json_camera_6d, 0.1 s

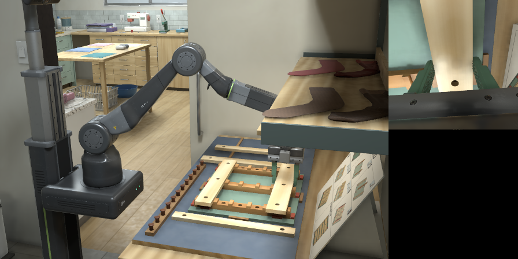R 299 167 1505, 2 95 30, 95 8 -30, 57. Base. Camera 685, -2 -95 -30
{"arm": {"position": [0.299, 0.167, 1.505], "rotation": [0.305, -0.295, 0.905, 0.952, 0.078, -0.295], "gripper": 0.057}, "base": [0.000, 0.000, 0.000]}

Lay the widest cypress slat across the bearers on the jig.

{"arm": {"position": [0.299, 0.173, 1.507], "rotation": [0.306, -0.295, 0.905, 0.952, 0.078, -0.296], "gripper": 0.047}, "base": [0.000, 0.000, 0.000]}
